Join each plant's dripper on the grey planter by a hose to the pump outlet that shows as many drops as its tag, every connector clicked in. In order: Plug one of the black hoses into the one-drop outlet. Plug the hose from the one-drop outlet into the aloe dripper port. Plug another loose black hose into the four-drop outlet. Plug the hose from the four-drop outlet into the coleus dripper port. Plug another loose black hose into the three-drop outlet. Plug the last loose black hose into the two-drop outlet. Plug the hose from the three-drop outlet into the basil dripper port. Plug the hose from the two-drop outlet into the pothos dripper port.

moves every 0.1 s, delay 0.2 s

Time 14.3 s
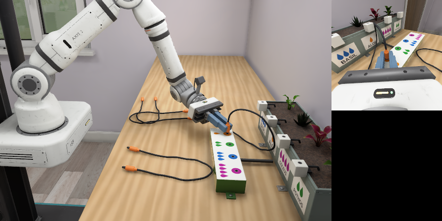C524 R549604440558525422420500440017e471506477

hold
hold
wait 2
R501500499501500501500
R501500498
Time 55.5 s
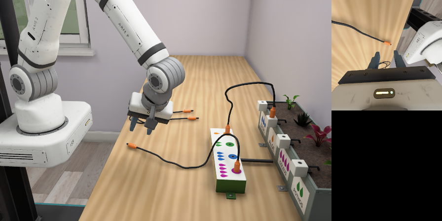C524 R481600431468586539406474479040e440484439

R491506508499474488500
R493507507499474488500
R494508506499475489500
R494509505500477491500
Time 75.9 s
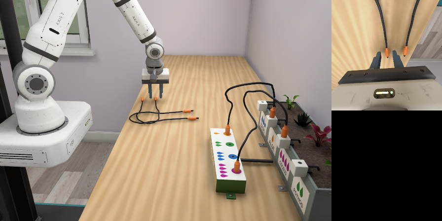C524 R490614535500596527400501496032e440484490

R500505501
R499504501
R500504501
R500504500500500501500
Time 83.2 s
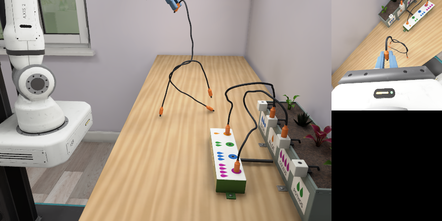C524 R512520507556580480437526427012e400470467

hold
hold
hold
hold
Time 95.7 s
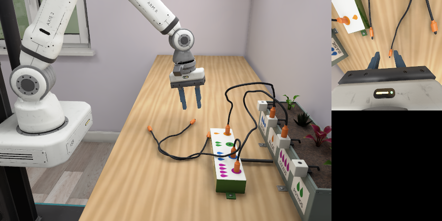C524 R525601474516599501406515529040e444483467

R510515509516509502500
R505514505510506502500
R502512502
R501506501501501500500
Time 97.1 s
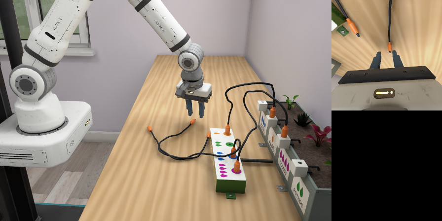C524 R528611479514596524411502545032e453488464

R497505500500500501500
R497505500
R497505500
R497505500501500500500
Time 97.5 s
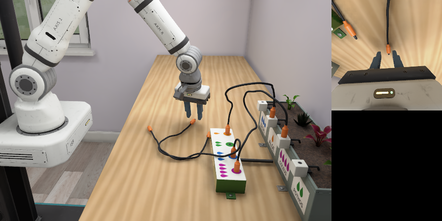C524 R526613479513596524411501545032e454489464

R498505500
R499505499
R499505500
R499505500
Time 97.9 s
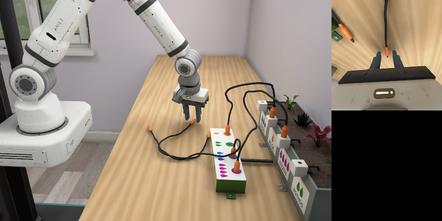C524 R526615479513596525411500545032e455490464

R499505500
R500504500
R500503500
R500502500
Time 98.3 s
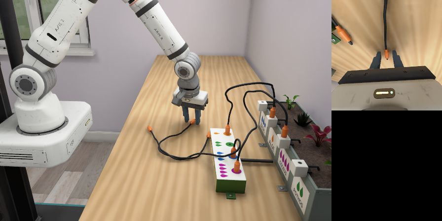C524 R525617479513596525411500545032e456491464

R500503500
R500500500
hold
hold
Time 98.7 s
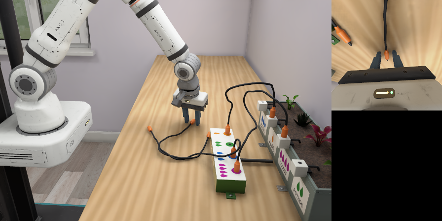C524 R525618479513596525411501545032e456491464

hold
hold
hold
R500500500500500500468
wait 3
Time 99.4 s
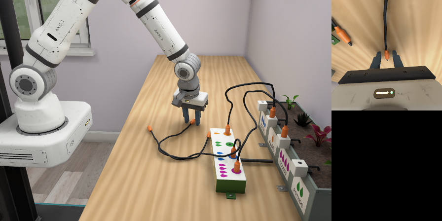C524 R525618479513596525411500545028e456491464

hold
hold
hold
hold
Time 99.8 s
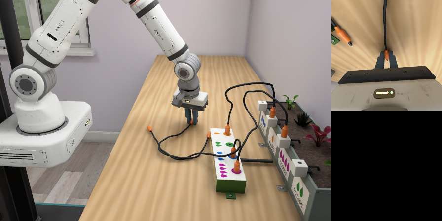C524 R525618479513596525411500545012e456491464

R498497501499498501500
R497493504498497501500
R494488511497495501500
R490484519496493502500
R487482529495492502500
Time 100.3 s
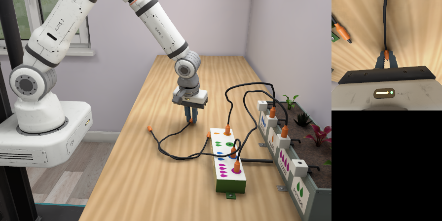C524 R524615481511597522409500541012e454489465

R486483537495492502500
R485485542496493502500
R484487544496493502500
R485489545496494501500
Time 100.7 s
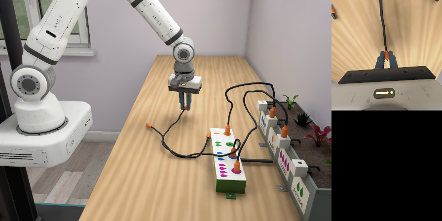C524 R518608496505599516405500530012e448485473

R485490545497494501500
R486491545497494501500
R486491545497495501500
R487492546497496501500
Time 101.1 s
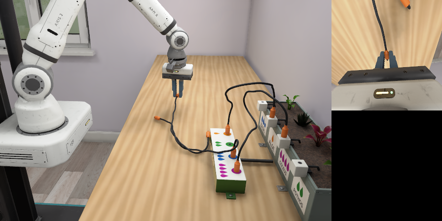C524 R512603516503599511402501521012e443484483

R487493546498495501500
R487493546498495501500
R488493546498496500500
R488494547497496500500
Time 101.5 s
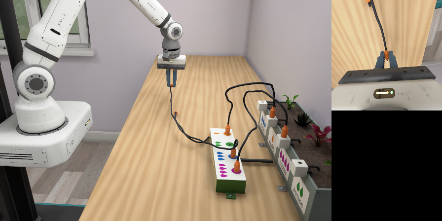C524 R506600536501600506401500514012e441486492

R488494547497496501500
R489494547498496501500
R489494546498496500500
R489495547498495500500
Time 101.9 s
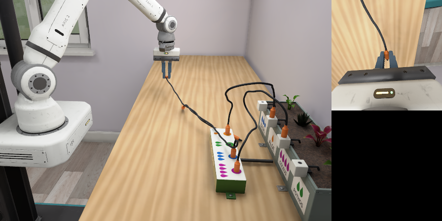C524 R501597557500600502400500508012e440490503

R489495548498495500500
R490495548498496500500
R490495547498496500500
R491496546498496500500
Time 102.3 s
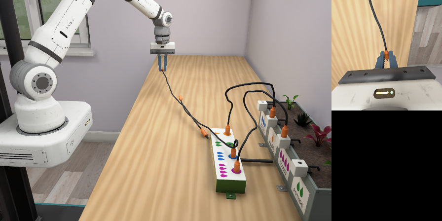C524 R496595578500600498400501501012e440497515

R492496544498497500500
R493496538498497500500
R495497531499497500500
R497498521499498500500
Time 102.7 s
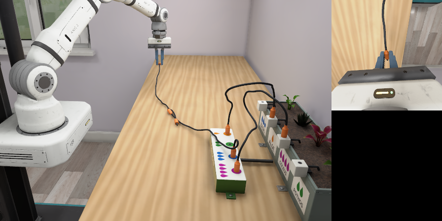C524 R492593597501600495400500496012e440507527

R498499513
R498499506
R499499502
hold
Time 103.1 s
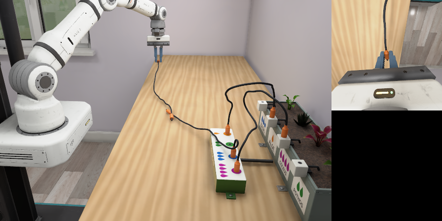C524 R491593604501600494400500494012e440512532

hold
hold
hold
hold
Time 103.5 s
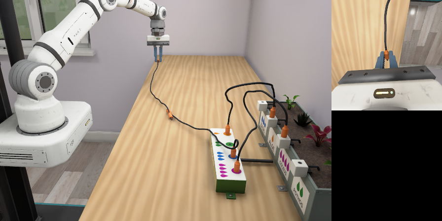C524 R491593604501600494400500494012e440512532

hold
hold
R499498496499499500500
R498495491
R496493483498499499500
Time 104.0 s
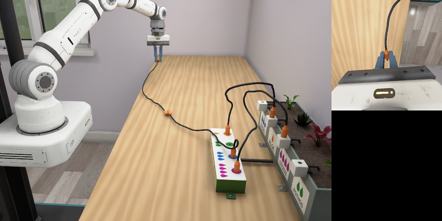C524 R491593604501600493400500494012e440512531

R494491473496498498500
R491491462493496497500
R489491454491494496500
R489492448490494495500
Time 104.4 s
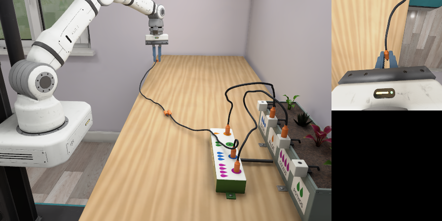C524 R489590594503599489400502491012e436503525

R490493445490494495500
R491494444491495496500
R493495444491495496500
R495495444491495496500
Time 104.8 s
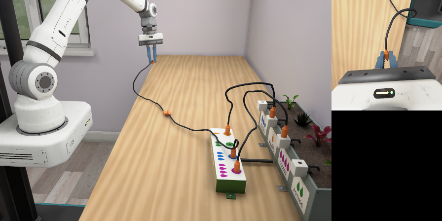C524 R484587572512596476402507482012e429490513

R496496444492495496500
R498496444492496496500
R500496444492496496500
R502497444492496497500
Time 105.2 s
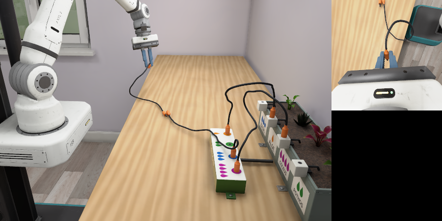C524 R482585547520592466404511473012e423481501

R503498444493495497500
R505498445493495496500
R506498445492496496500
R509498445492496496500
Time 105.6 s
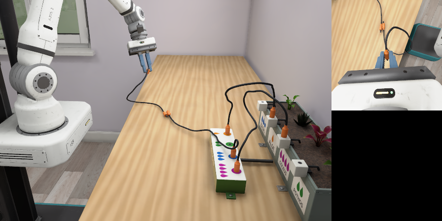C524 R483584523527587459407512465012e418476489

R511499446493496496500
R513499446493496496500
R515499447492495496500
R518500448492495496500
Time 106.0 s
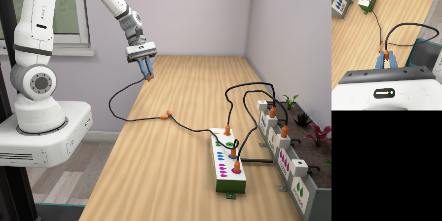C524 R487583499534580452410513458012e415473480

R520500448492495496500
R523501449492495496500
R526501451491495495500
R528502452491495495500
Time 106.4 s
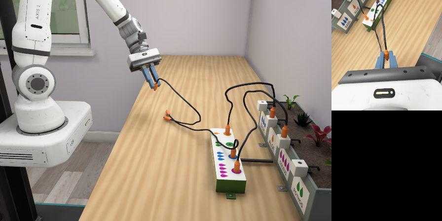C524 R495583476542573446414513450012e415473474

R531503453491495495500
R533503455491495495500
R536504458491495495500
R539505460491494495500
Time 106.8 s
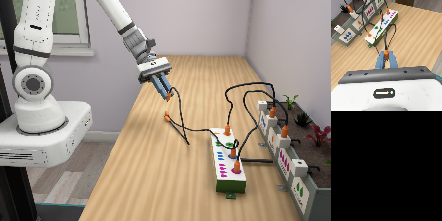C524 R507585455551562441419511442012e424474472

R542506462490493494500
R544508465489493494500
R546509468488493493500
R546511473488492493500
